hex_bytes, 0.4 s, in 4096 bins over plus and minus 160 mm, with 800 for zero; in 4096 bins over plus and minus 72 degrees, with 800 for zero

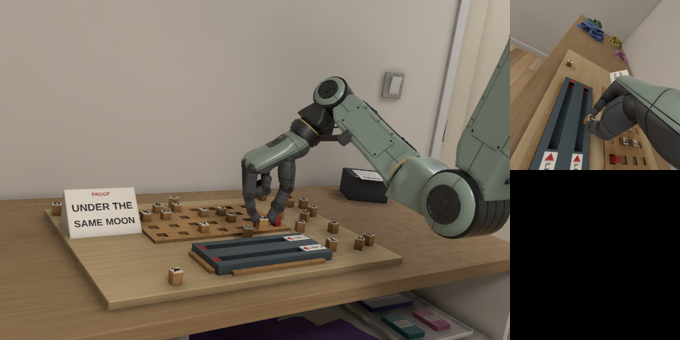R 52 308 1002, 0 100 0, -97 0 -25, 5, tips 20 39 149, 21 71 150, 8 54 76, -13 52 68. Camera 398, 3 22 98, 99 -12 0

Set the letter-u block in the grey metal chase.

7AC62F8987FE8026A6FFF800800800800800800800800800800800800
